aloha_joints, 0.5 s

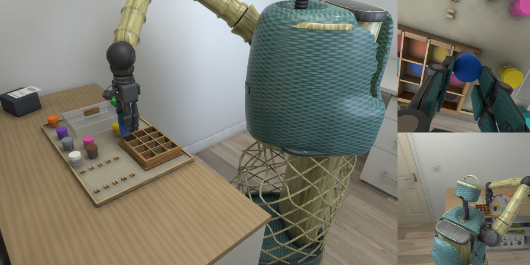R joints 126 14 53 110 118 57 43, 637 73 108, 2 0 -100, 54 -84 1, 35. Torso joints 557. Base. Camera 494 992 623, -10 -84 -53, -99 11 2
[2.200, 0.237, 0.921, 1.914, 2.066, 0.986, 0.749, 0.31, 0.557, 0.000, 0.000, 0.000]

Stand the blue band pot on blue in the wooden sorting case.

[2.244, 0.161, 0.970, 2.043, 2.068, 0.926, 0.922, 0.24, 0.557, 0.000, 0.000, 0.000]
